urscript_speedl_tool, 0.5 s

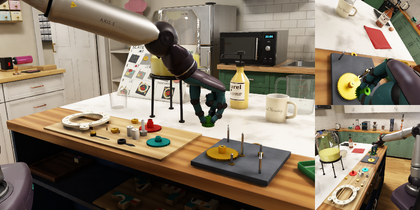R 119 228 745, 4 100 2, 96 -5 29, 7, tips 15 36 125, 24 57 125, 6 59 125, -10 41 58, -21 41 53. Base. Camera 359, -1 25 97, 100 3 0

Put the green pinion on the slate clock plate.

speedl(in_tool([-0.067, 0.064, 0.032, 0.00, -0.02, 0.14]), a=5)
rq_move(255)
set_thumb([0.001, 0.005, -0.003])
set_index([0.000, 0.000, 0.000])
set_middle([0.000, -0.003, -0.001])
set_ring([0.000, 0.002, -0.002])
set_little([0.000, 0.001, -0.002])
set_base([0.000, 0.000, 0.000])
